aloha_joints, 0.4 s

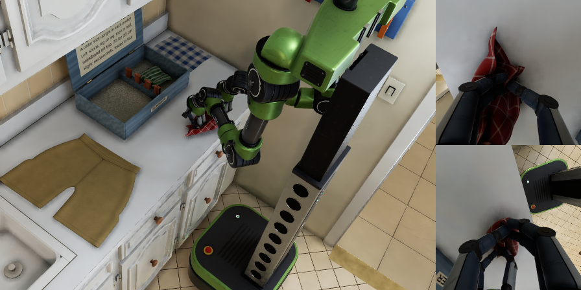R joints -27 -17 111 155 64 47, 386 -105 75, -1 4 -100, -97 23 2, 0, tips 0 -5 142, 12 6 144, -12 6 145. L joints -35 -1 86 -19 -52 -143, 449 -9 18, -4 -5 -100, 99 -10 -4, 0, tips 0 6 142, 12 -9 145, -12 -8 145. Torso joints 816. Base. Camera -259 1169 1539, 28 -58 -77, -79 -59 15
[-0.603, -0.010, 1.509, -0.335, -0.909, -2.495, 0.00, 0.000, 0.006, 0.142, 0.012, -0.009, 0.145, -0.012, -0.008, 0.145, -0.477, -0.301, 1.945, 2.697, 1.123, 0.814, 0.00, 0.000, -0.005, 0.142, 0.012, 0.006, 0.144, -0.012, 0.006, 0.145, 0.816, 0.000, 0.000, 0.000]

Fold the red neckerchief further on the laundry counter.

[-0.603, -0.048, 1.609, -0.320, -0.958, -2.526, 0.00, 0.000, -0.008, 0.135, 0.012, 0.003, 0.139, -0.012, 0.005, 0.139, -0.477, -0.300, 1.944, 2.697, 1.123, 0.814, 0.00, 0.000, 0.009, 0.134, 0.012, -0.007, 0.138, -0.012, -0.006, 0.138, 0.817, 0.000, 0.000, 0.000]
